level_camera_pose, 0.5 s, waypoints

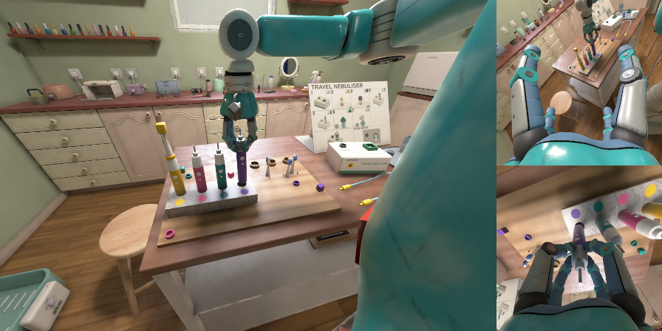R -18 184 372, 1 100 0, -67 1 74, 18, tips 0 -15 123, 15 0 123, 0 17 123, -16 0 122. L -356 -70 -8, 49 40 78, 86 -40 -33, 126, tips 0 73 123, 73 0 123, 0 -73 123, -73 0 123. Base. Head -49 33. Camera 350, 0 55 84, 100 0 0
R496546343501600500433501574018t500500500i500500500m500500500r500500500 L411482248549540578586460467126t500500500i500500500m500500500r500500500 B500500500 E500500

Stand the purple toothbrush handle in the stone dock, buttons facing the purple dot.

R496547343498600499433500574003t501516491i477500486m503477487r521500487 E501500
